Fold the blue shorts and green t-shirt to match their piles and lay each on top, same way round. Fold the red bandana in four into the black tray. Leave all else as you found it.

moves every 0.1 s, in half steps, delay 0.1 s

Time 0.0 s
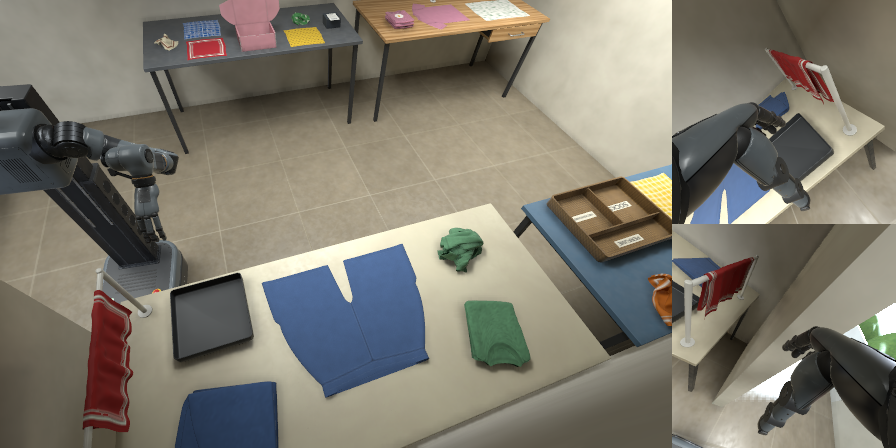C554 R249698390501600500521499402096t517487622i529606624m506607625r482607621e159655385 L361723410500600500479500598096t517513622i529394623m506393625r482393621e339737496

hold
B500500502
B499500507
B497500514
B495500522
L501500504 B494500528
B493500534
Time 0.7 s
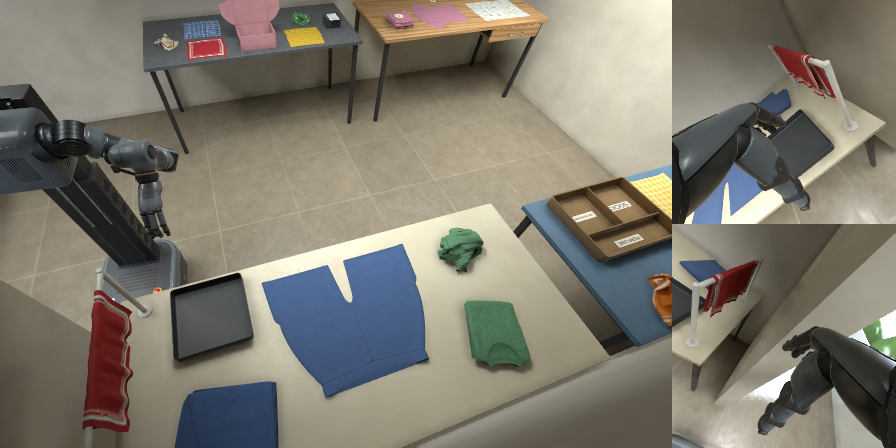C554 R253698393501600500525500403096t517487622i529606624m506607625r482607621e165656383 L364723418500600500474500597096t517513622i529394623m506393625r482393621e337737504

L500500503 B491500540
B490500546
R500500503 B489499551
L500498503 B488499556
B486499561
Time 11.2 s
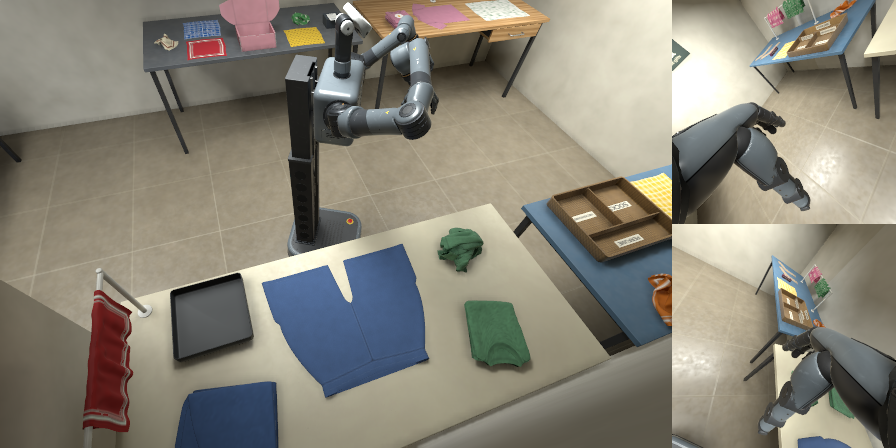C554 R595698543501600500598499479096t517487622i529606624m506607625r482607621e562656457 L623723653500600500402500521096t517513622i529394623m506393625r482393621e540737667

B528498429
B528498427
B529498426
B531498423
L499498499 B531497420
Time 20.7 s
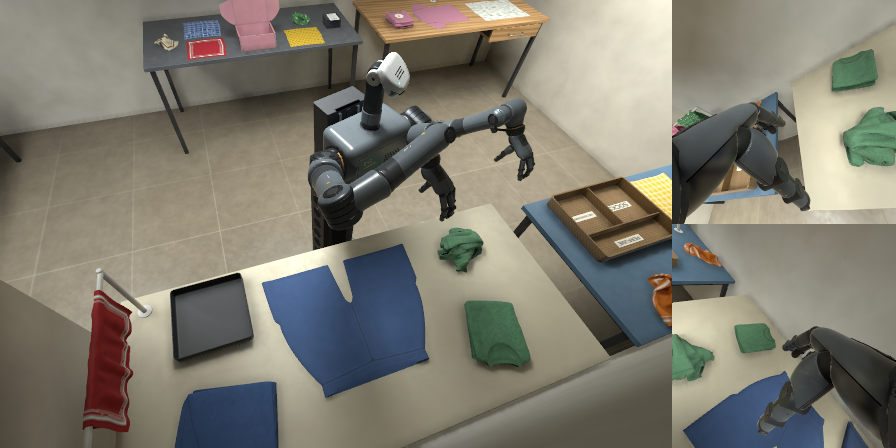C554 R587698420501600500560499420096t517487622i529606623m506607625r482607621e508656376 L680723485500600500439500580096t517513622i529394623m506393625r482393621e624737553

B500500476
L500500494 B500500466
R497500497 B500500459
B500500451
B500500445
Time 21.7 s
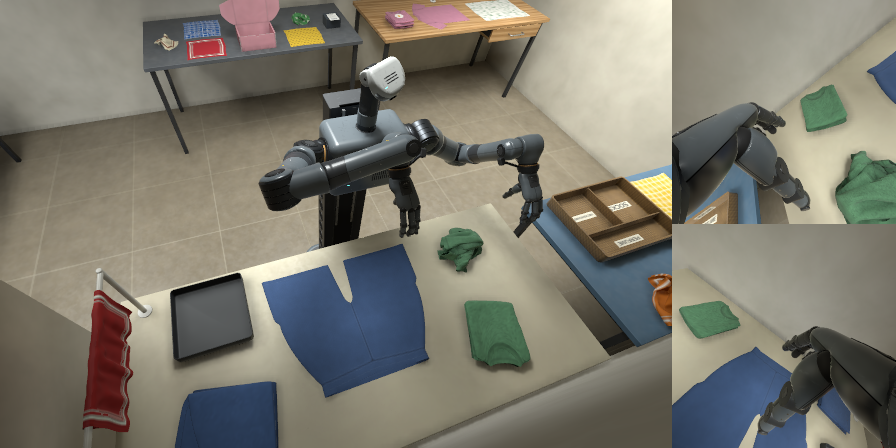C554 R555698402501600500525500403096t517487622i529606623m506607625r482607621e465656393 L666723427500600500475500597096t517513622i529394623m506393625r482393621e640737511

B500500419
L499500499 B500500418
B500500419
B500500421
B500500424
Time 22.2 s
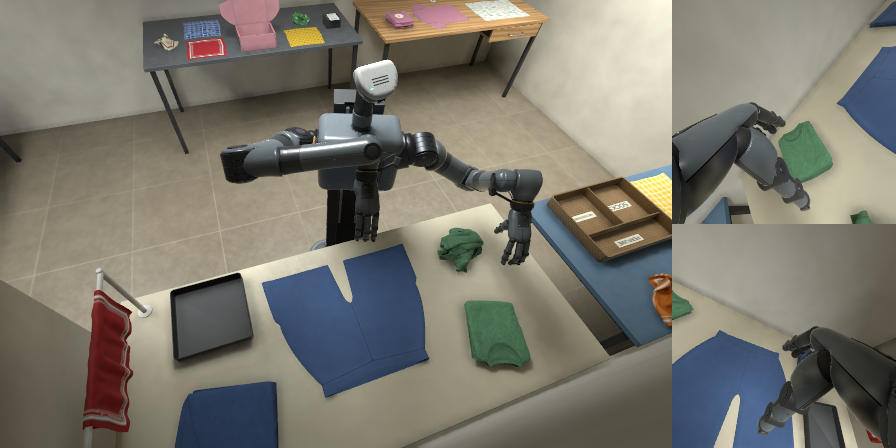C554 R527698398501600500494500400096t517487622i529606623m506607625r482607621e439656417 L640723387500600500506500600096t517513622i529394623m506393625r482393621e641737476

B500500427
B500500431
B499500437
L501500501 B499500444
B500500451
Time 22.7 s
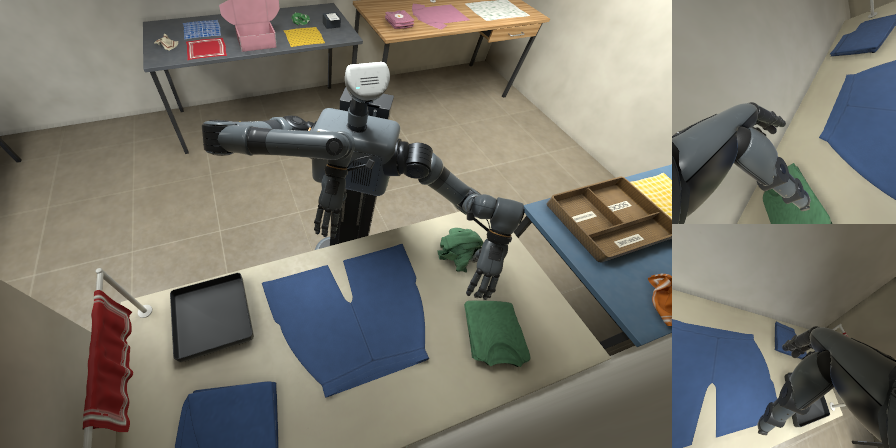C554 R503698401500600499469500405096t517487622i529606623m506607625r482607621e423656442 L610723363500600500531500595096t517513622i529394623m506393625r482393621e634737448

B500500459
L503500500 B500500466
B500500475
B500500484
R503500500 L503500503 B500500493
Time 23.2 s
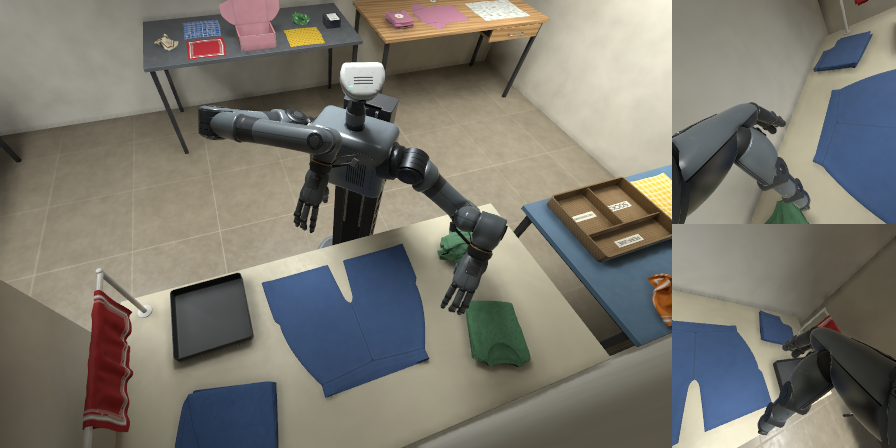C554 R493698405500600499458500409096t517487622i529606623m506607625r482607621e418656455 L594723354500600500542500591096t517513622i529394623m506393625r482393621e628737436

hold
hold
hold
hold
hold
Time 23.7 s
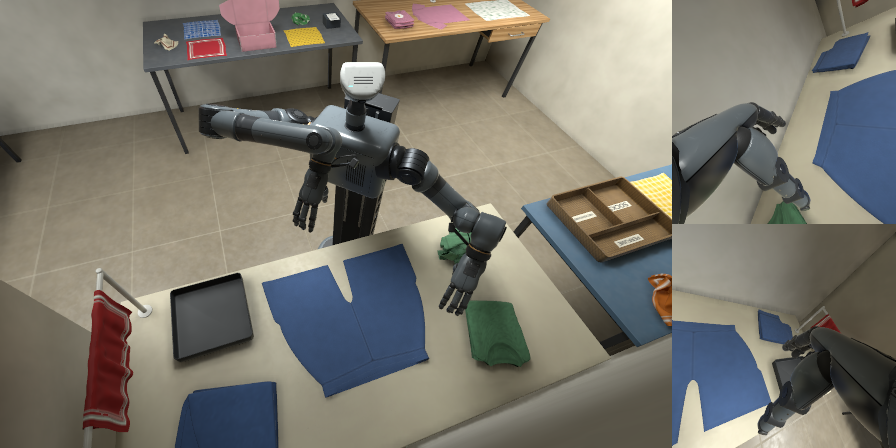C554 R493698405500600499458500409096t517487622i529606623m506607625r482607621e418656455 L594723354500600500542500591096t517513622i529394623m506393625r482393621e628737436

R500502500 L500502500
R500514500e500514500 L500514500e500514500
R500530500e500530500 L500530500e500530500
R500542500e500540500 L500542500e500540503
R500550500e499544499 L500550500e499544507
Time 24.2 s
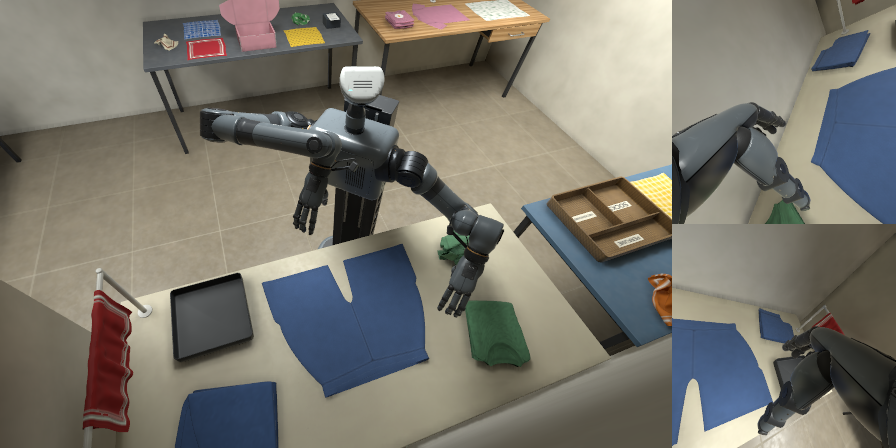C554 R493704405500600499458500409096t517487622i529606623m506607625r482607621e418661455 L595729354500600500542500591096t517513622i529394623m506393625r482393621e628743436

R500548500e499544499 L500548500e499544504
R500540500e500540500 L499540501e500540500
R500538500e500540500 L500536500e500540497
R499536501e500540500 L500536500e500538497
R500526500e500534503 L500526500e503534491
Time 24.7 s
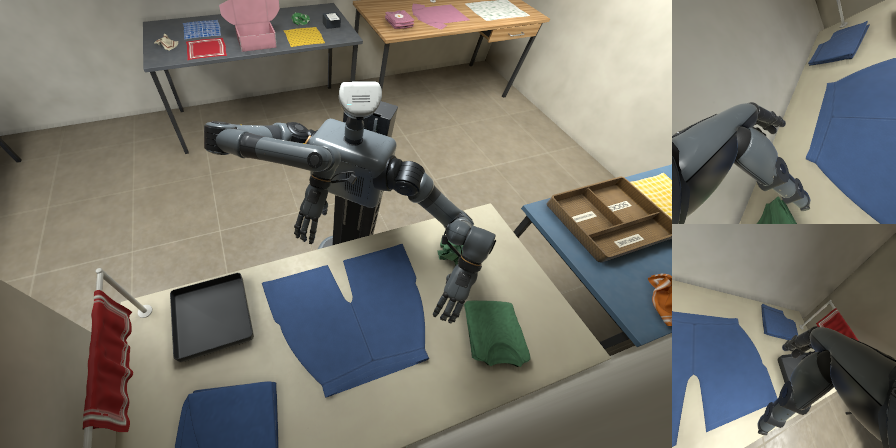C554 R493716405500600499458499409096t517487622i529606623m506607625r482607621e418673454 L595741354500600500542500591096t517513622i529394623m506393625r482393621e628755437

Re500518503
hold
hold
hold
R499502501
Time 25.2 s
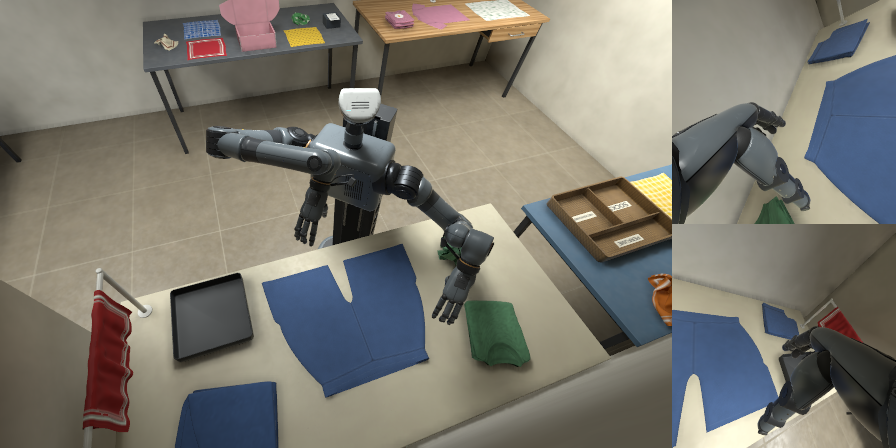C554 R493717405500600499458499409096t517487622i529606623m506607625r482607621e418675455 L595742354500600500542500591096t517513622i529394623m506393625r482393621e628757436

R500502500
R504504501503500497500 L500502500
R516512504506500491500
R530524510511500483500e503510489
R545534514520500474500e504514484
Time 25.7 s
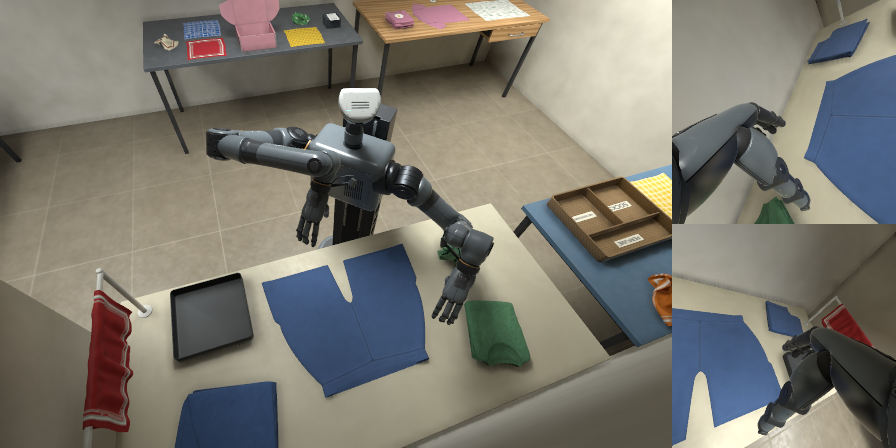C554 R496720406505600503458504409096t517487622i529606623m506607625r482607621e418676454 L594743354500600500542500591096t517513622i529394623m506393625r482393621e628757436

R561542521527502464500e504522479
R577544528534506455500e506530475
R589542535542512449500e507534470
R599534539551518443500e510542467
R611522539559528437500e513550465
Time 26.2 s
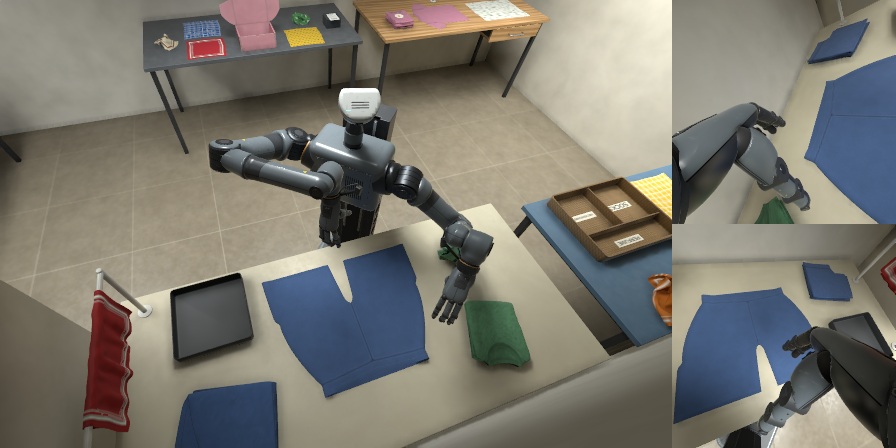C554 R521731416549580535465555424096t517487622i529606623m506607625r482607621e421685445 L594743354500600500542500591096t517513622i529394623m506393625r482393621e628757436

R616508533568538435500e513558465
R616492519576548435500e515566465
R613482499586556436500e520574466
R606480473597566439500e521580470
R594488441607574446500e524584473
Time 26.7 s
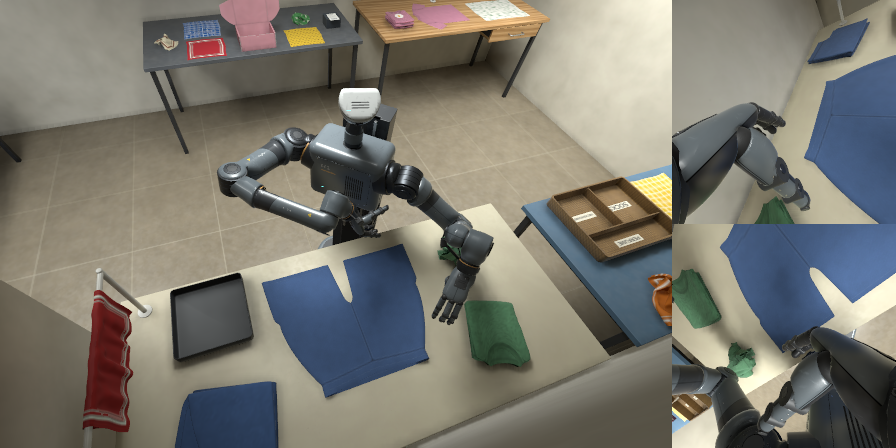C554 R554726418595504530495600500096t517487622i529606623m506607625r482607621e426702435 L595743354500600500542500591096t517513622i529394623m506393625r482393621e628757436

R582510415616580457500e532586476
R564544395623584467500e534590483
R547582387626584475500e535592490
R533616395626584484500e538588496
R524634419622580491500e541584501
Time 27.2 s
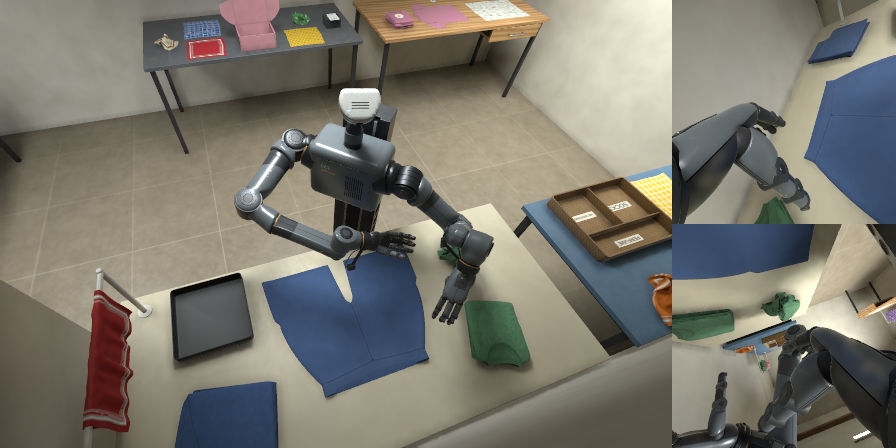C554 R570741387581492442555541573096t517487622i529606623m506607625r482607621e437726431 L595743354500600500542500591096t517513622i529394623m506393625r482393621e628757436

R518630450610572494500e540574505
R515610482596564499500e538562507
R514586511585554505500e534552508
R513568535578546509500e534544508
R510554552571536511500e531538508
